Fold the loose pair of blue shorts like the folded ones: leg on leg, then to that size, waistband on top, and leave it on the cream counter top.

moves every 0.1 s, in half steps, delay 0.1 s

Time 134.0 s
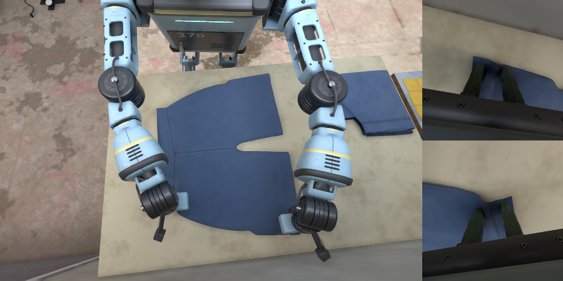C569 R470684259499600499400499491029e440621330 L563685240503598479400501490030e574621327

R508506500 L494510498
R506506500502500501493 L494510498501500502493
R506506500 L494510498
R506506500500502500494 L496510499500500500494
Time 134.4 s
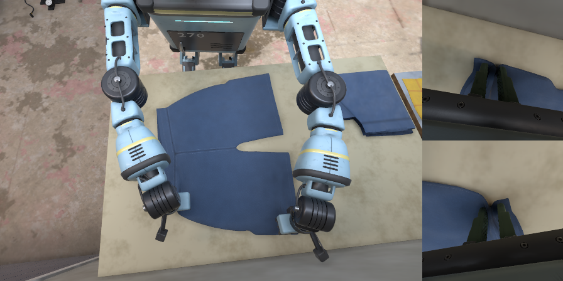C569 R472684259500600500400500491017e443621330 L562685240502598479400500491017e572621327

R506506500 L494510500
R504506499500500500496 L494510498500500500496
R506506500 L492510498
R506506500 L494510498
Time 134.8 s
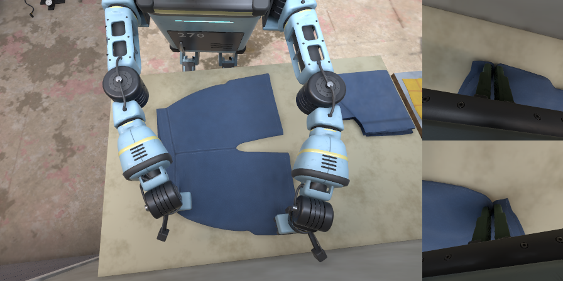C569 R473684260499600500400499491007e443621330 L560685240502598479400500491007e572621327

R508506500501500498495 L494510498
R506506500 L492510500
R504506499
L496510499502500501495
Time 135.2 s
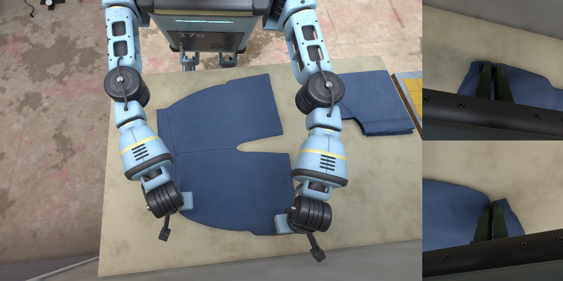C569 R474684260500600500400500491004e444621330 L559685240502598479400500491007e572621327

hold
hold
hold
R501506498
hold
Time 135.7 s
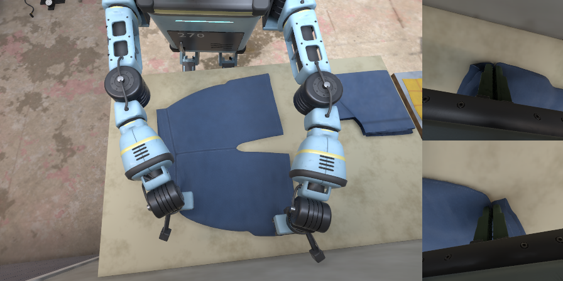C569 R474684260500600500400500491004e444621330 L559685240502598479400500491003e570621326

hold
R501498498 L499496502500500500500
R501488498498500499500 L499484504
R500480500 L501470502498500499500
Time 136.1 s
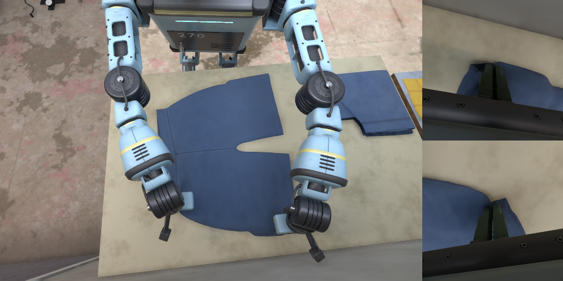C569 R474683260500600499400500491004e442621330 L559683240502598479400500491003e573620327

R499474502498500499500e474478497 L501458504
R499468504496500501500 L500448508498500501500
R498462506494500500500 L499444510498500501500
R500460508494500498500 L500436515498500499500
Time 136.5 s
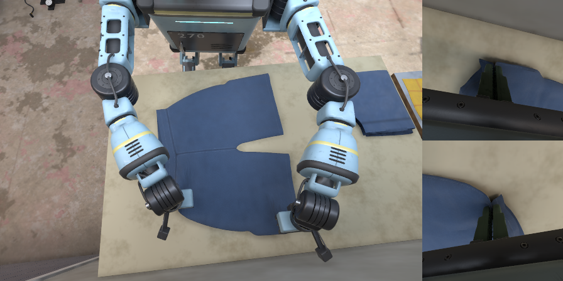C569 R474676260500600496400499491004e435616329 L559673242502597477400500491003e580615328

R499456512496500499500 L499432520496500499500
R498454516496500499500 L499430529
R498454522494500498500 L497428534498500499500
R497454526494500498500 L496426540496500499500e547456525
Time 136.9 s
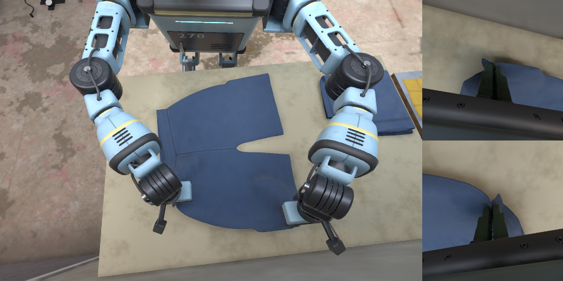C569 R474667264501600492400500491004e425610329 L559657248503597475400500490003e590607331

R496456530494500500500 L496428547
R498458532494500500500 L496434553498500499500
R497460534494500498500e461472508 L495438557498500501500
R496462538494500498500e460472510 L494442561498500501500
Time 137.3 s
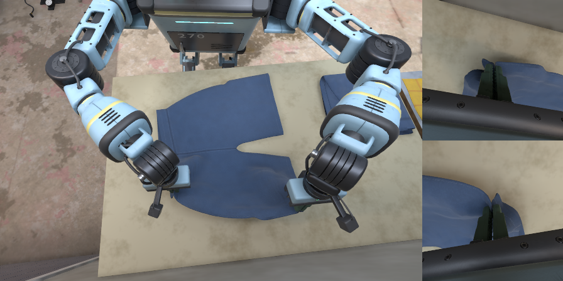C569 R473657271501599487400500491004e415605331 L557642259503596472400500490003e600599337

R495464542494500500500e462472513 L493444566498500499500
R496468545496500501500 L494450571498500499500
R496468545494502498500 L493450575496500499500
R495476548494502498500 L494462579498500499500
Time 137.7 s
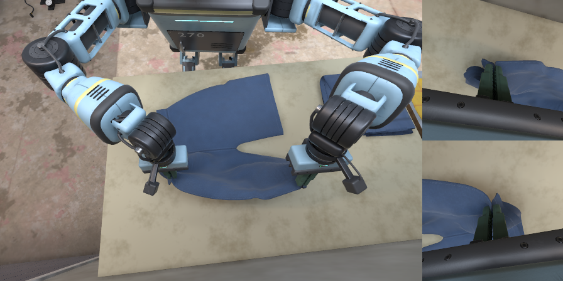C569 R472650281502598482400500491004e406600334 L556631274503595469400500490003e609593344

R495476550494500498500 L494464579498500499500
R497480551496500501500 L494470579498500499500
R498484547496500501500 L492474577498500499500
R496488545496500499500 L493480573
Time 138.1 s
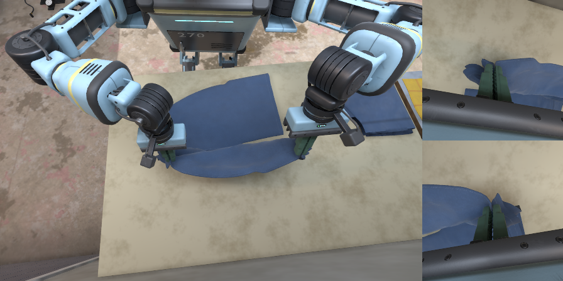C569 R471646292502597477400500491004e400597337 L554624291504594466400500490003e615591351

R495492542496500499500e478488513 L493486566498500499500
R497494536 L493492556e517492521
R499494529498500499500 L496494547
R500496516498500499500 L497496526
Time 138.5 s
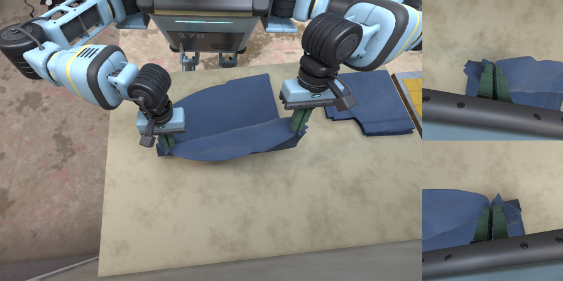C569 R470644300503597474400500491004e396595339 L553621304504594465400500490003e619589355

L500500508500500500500
hold
hold
hold
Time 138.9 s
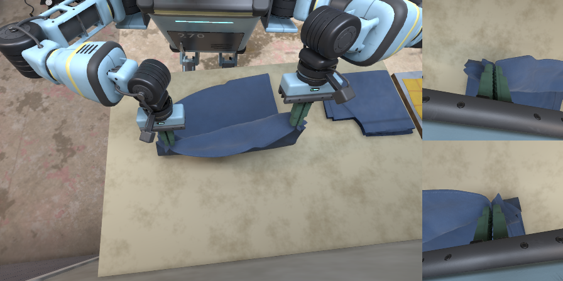C569 R470644300503597474400500491004e395595339 L553621305504594465400500490003e619589356

hold
hold
hold
hold
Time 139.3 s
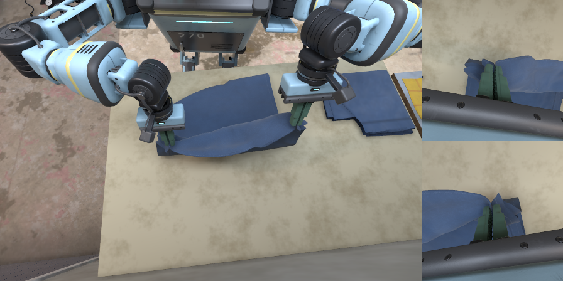C569 R470644300503597474400500491004e395595339 L553621305504594465400500490003e619589356

hold
hold
hold
hold
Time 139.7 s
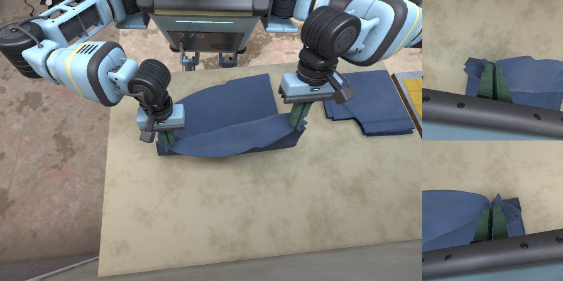C569 R470644300503597474400500491004e395595339 L553621305504594465400500490003e619589356

hold
hold
hold
hold
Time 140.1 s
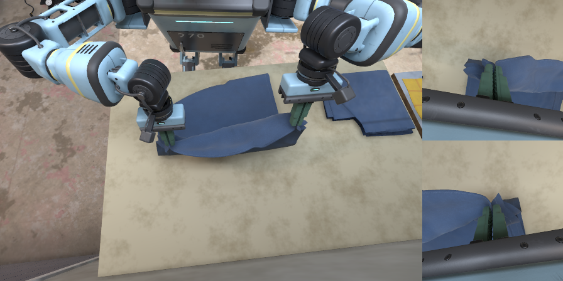C569 R470644300503597474400500491004e395595339 L553621305504594465400500490003e619589356

hold
hold
hold
hold
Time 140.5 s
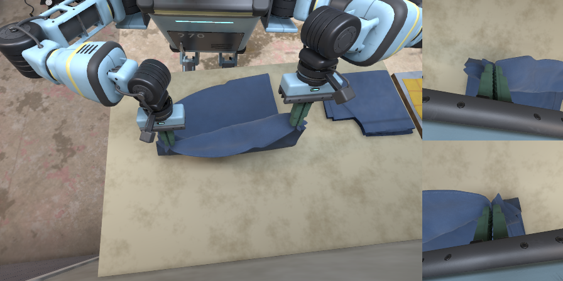C569 R470644300503597474400500491004e395595339 L553621305504594465400500490003e619589356

hold
hold
hold
hold
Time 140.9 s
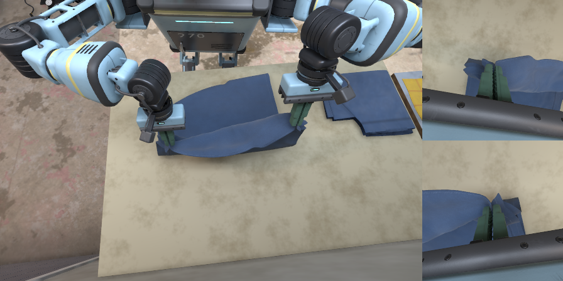C569 R470644300503597474400500491004e395595339 L553621305504594465400500490003e619589356

hold
R499500512496500501500 L499498520498500499500
R498498524492500500500 L496498540496500501500
R498498532492500500500 L494498552496500501500
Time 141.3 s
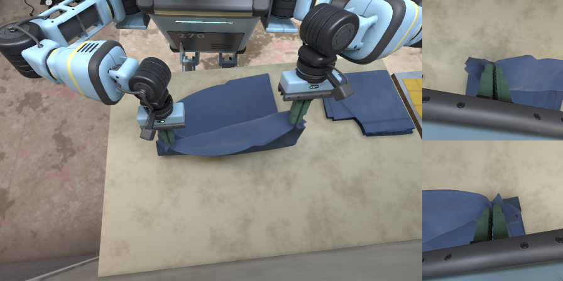C569 R470644303502596471400500491004e394595340 L553621309503593463400500490003e620589357

R497498536494500498500 L495500557496500499500
R497502536 L495502557
R497502534498500499500 L494504552
R499502520 L498504532500500500500
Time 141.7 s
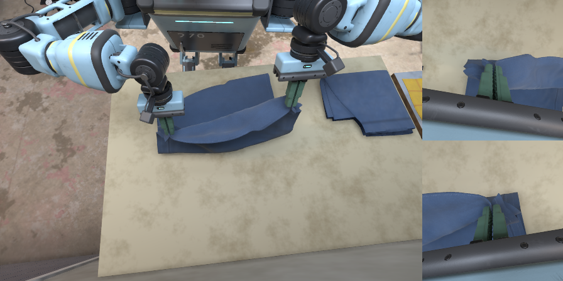C569 R469644311503595468400500491004e391595342 L551621322504592461400500490003e622589360

hold
hold
hold
hold
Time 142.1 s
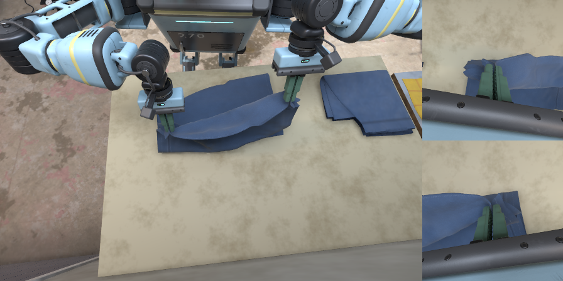C569 R469644311503595468400500491004e391595342 L551622323504592461400500490003e623589360

hold
R499500498 L499498498e498492501 B499500500
R497500495 L497498495500502500500 B497501501
R495498495498502499500 L498498493 B496501501
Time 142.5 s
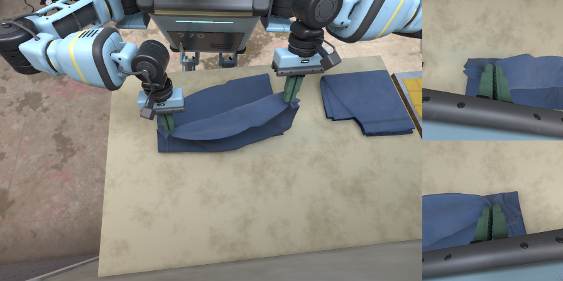C569 R469644311503595468400500490004e391595342 L551621323504592461400500491003e623588361

R496498493 L498500493 B496501501
R494500490 L495500488 B495501502
R493502488 L492500483 B494501502
R493500488 L494500484 B493501502
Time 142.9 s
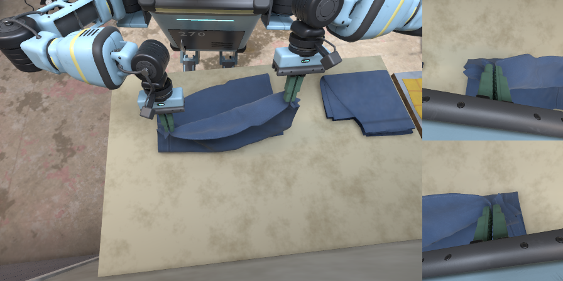C569 R469644311503594467400500491004e391595344 L551621323504592461400500490003e622588363

R493498486500502500500 L492500483500502500500 B492502502
R492498483 L492498481 B491502503
R491500481 L493498480 B490502503
R489500480e497496503 L489500479 B489502503
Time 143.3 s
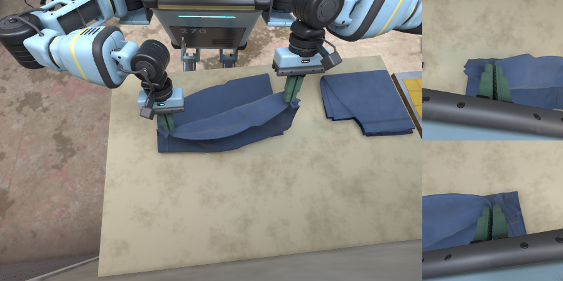C569 R469644311503595467400500491004e392596348 L552621323503592462400500490003e622588365

R489500480500502500500 L488500476498502499500 B488502503
R487498478 L488498474 B488502504
R488500476500502500500 L489498472500502500500 B487503504
R486500474 L487500470 B487503504
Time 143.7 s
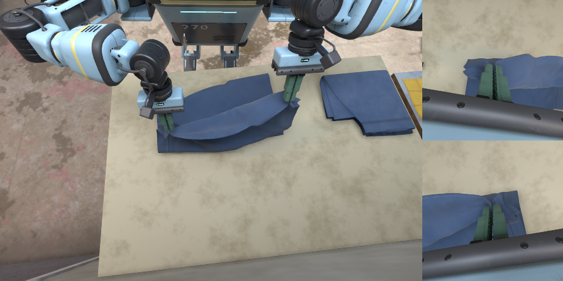C569 R469644311503595468400500491004e393596352 L551621323504592461400500491003e621588368

R486500474499502502500 L487500470500502500500 B486503504
R484498473 L486500467e481492485 B485503504
R484500473498502499500 L486500467500502500500 B485503504
R485500471498504499500 L486498467 B485503504
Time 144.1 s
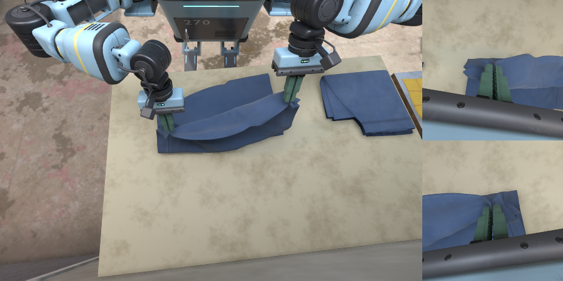C569 R469644311503594467400500491004e395597358 L551621323504592461400500491003e619587372

R485500471 L486500465500502500500 B484503505
R485500471500502500500 L485500463 B484503505
R485500471 L484498465498502499500 B484503505
R483498469500502500500 L484498465498502499500 B483504505
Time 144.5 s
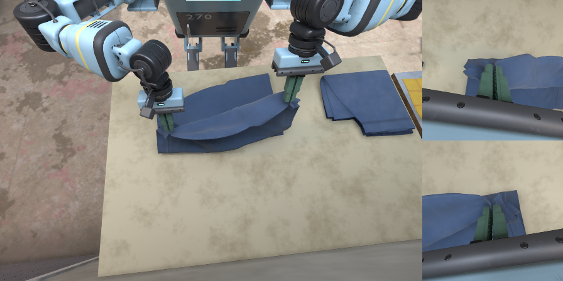C569 R469644311503594467400500491004e398598363 L551621323504592461400500490003e617587377

R483500469500502500500 L484500465500504500500 B483504505
R485500471500502500500e502494501 L486500465 B483503505
R485500471500502500500e502498499 L484500465 B484503504
R482498468500502500500e502502499 L483500462500502500500 B484503504
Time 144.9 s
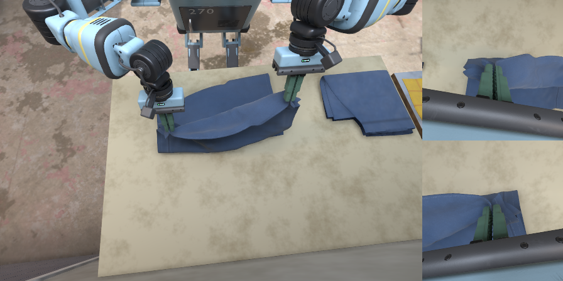C569 R469644312503595467400500491004e401598369 L551622323504592462400500490003e615587382

R483500469e505500497 L485498463 B484503505
R485500471500504500500 L486500465500502500500 B483503505
R485496471 L486496467498502499500 B484504505
R483500471 L486500467 B485504504
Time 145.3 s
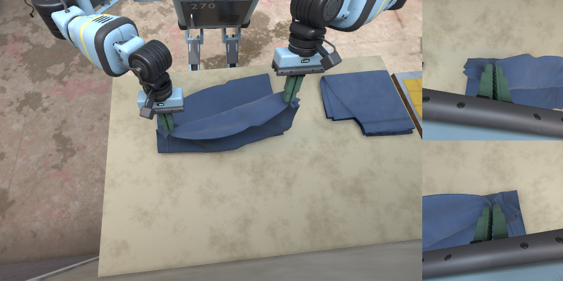C569 R469644312503595468400500491004e404598374 L551621323504592461400500491003e612587387

R485502471 L486500467500502500500 B485503504
R486502474500502500500 L486500467 B485503504
R486500476 L485498469 B486503504
R488498476498502499500 L489498472498502499500 B487502504
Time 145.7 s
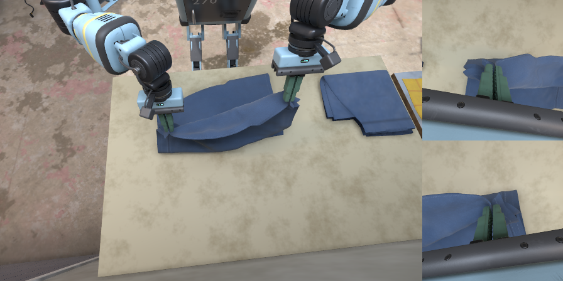C569 R469644312503595468400500491004e408599379 L551621323504592461400500490003e608588391

R488500474 L489500470 B487502504
R487500478500502500500 L488500474500502500500 B488503504
R487500480 L490500477 B488503503
R491500481500502500500 L492500477 B489502503
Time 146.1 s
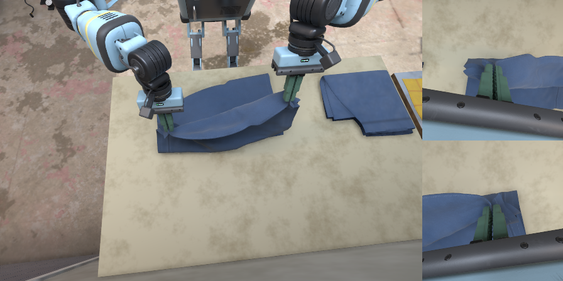C569 R469644312503594467400500491004e411600382 L551621323504592461400500491003e605588395

R491500481 L492500477 B490502503
R490500483500502500500 L489500479500502500500 B491502503
R493500486 L492500481 B492501502
R495498486 L493500486 B493501502
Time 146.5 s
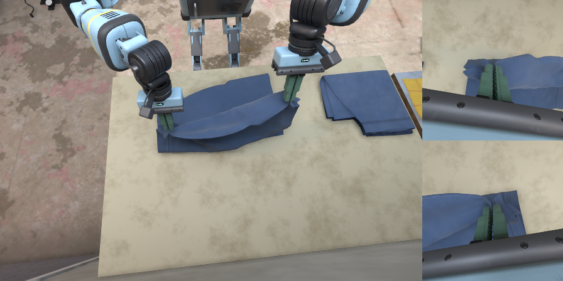C569 R469644312503595468400500491004e413600385 L551621323503592461400500491003e602588398

R493498488 L493498488 B494501502
R492500490 L497500489 B495501502
R496500493 L496500491 B496501501
R497500495 L498500493500502500500 B497501501
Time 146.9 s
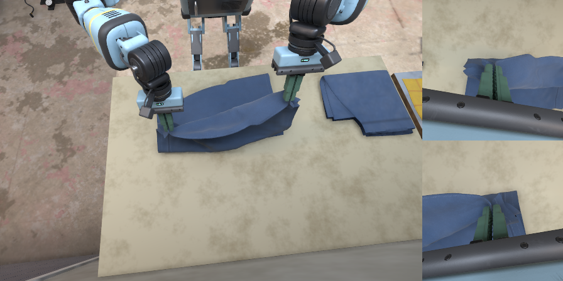C569 R469644312503595467400500490004e415600387 L551621323504592461400500490003e600588400

R497500495500502500500 L499500496 B498501501
L499500498
hold
hold
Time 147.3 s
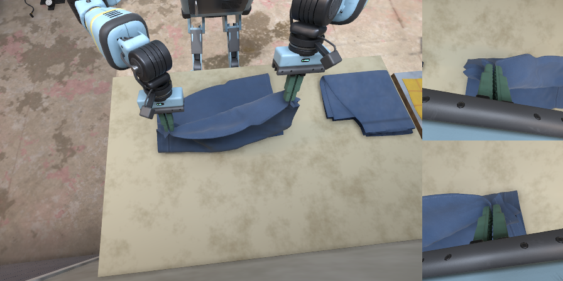C569 R469644312503594467400500491004e416600387 L551622323503592461400500491003e600588400

hold
L502498501
hold
hold
hold
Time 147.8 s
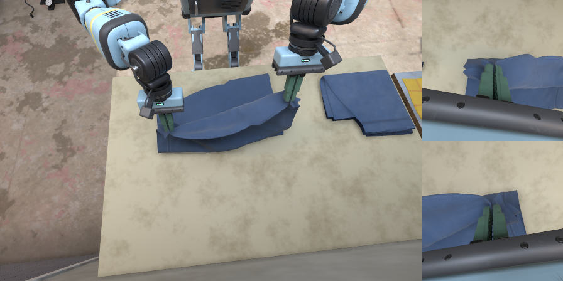C569 R469644312503595467400500491004e416600387 L551621323503592461400500491003e600588400

hold
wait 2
R500502508498500499500 L498502516498500499500
R498504516494500500500 L496506532496500499500
R496506522494500500500 L497508541494500498500
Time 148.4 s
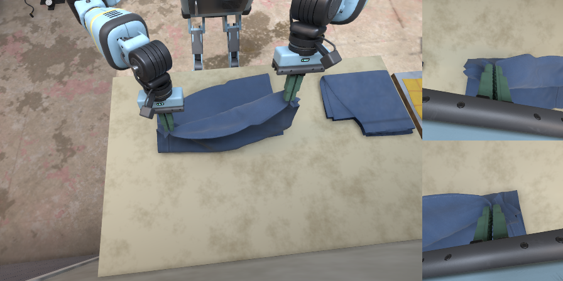C569 R469645313503594466400500491004e413601388 L551622325503592460400500491003e603588402

R498506524494500498500 L497508543494500498500
R498508524494500498500 L495512542496500501500
R498510524492500500500 L495516544496500501500
R497512526492500500500 L495518548494500498500
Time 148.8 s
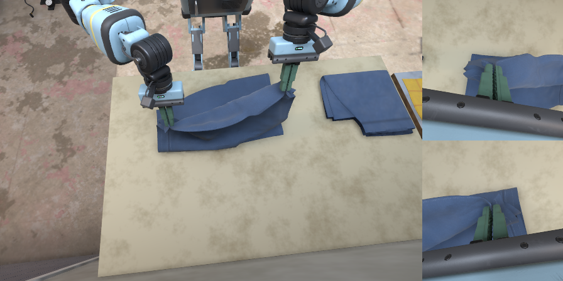C569 R469646318504592461400500491004e407602390 L550624334504590456400500491003e610589405

R497512528492500500500 L495518550492500498500
R497512528490500499500 L495522548492500498500
R497514528490500499500 L495526548492500500500
R497518528490500499500 L495532550492500500500
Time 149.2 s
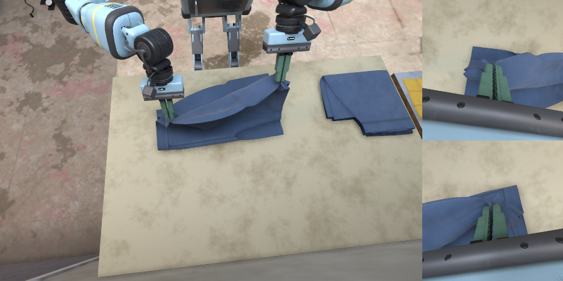C569 R468649324504589454400500491004e401604394 L549629345505587451400500491003e615591408

R497518528490500499500e475504516 L495536550490500499500
R497520528488500499500 L496538547490500499500
R497522528488500499500 L496542547490500499500
R499524527490500499500 L496544545490500497500
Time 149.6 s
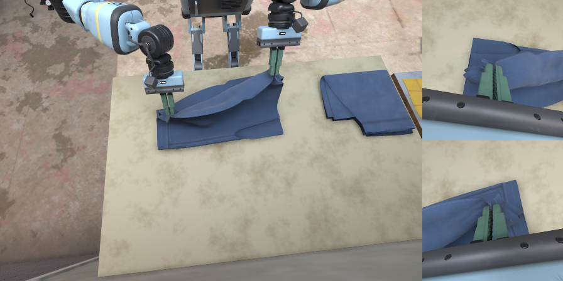C569 R467653330505584447400500490004e396606397 L548637356505583444400500491003e620595410

R497524526488500499500 L496546545490500497500e508512502
R498524524488500499500e484514512 L496546540490500499500
R496526524490502499500 L496546538490500499500
R499524520490502499500 L497548534490500499500
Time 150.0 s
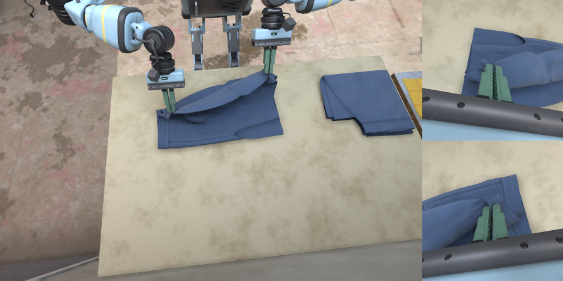C569 R467658336506579439400500490004e392609400 L547646365506577437400500491003e620597409

R499532520490500499500 L497554534490500499500
R498524516488500499500 L497548528490500499500
R498526514490500499500 L498548524492500498500
R499526512490500499500 L499546520494500498500
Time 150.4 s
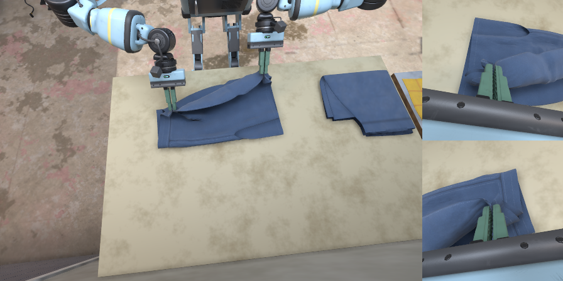C569 R466665340506574433400500491004e390614402 L547658372506572431400500491003e619605407

R499526510492500500500 L500544516494500498500
R498524508492500500500 L498542514494500500500
R498522508492500498500 L499540512494500500500
R498522506494500498500 L500538508496500499500
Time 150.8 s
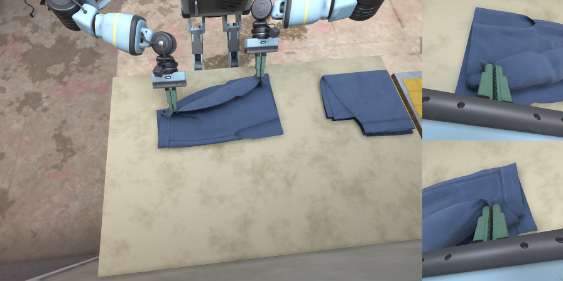C569 R466670342507570428400500490004e389618403 L546668376507569428400500490003e617613406

R499518504494500500500e500508500 L498534506496500499500
R501510502 L499520504
hold
hold
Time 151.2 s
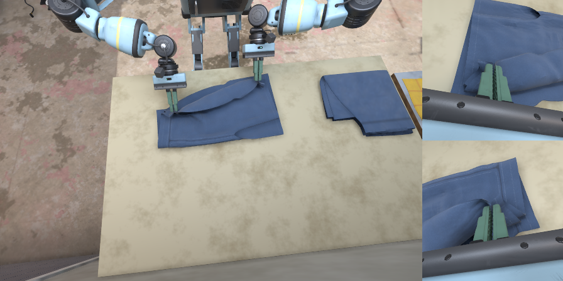C569 R466673343507567426400500490004e389619403 L546673377507567426400500490003e616616405

hold
hold
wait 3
R500490492498502499500 L501482488498500499500
R500480484496502499500 L502464476496500499500
